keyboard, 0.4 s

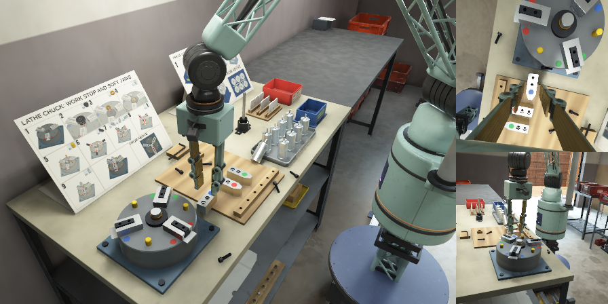R -55 604 693, -1 100 -1, -88 0 47, 42. Base. Camera 701, 0 58 81, 100 -1 0

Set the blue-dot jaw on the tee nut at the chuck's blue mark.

> f2
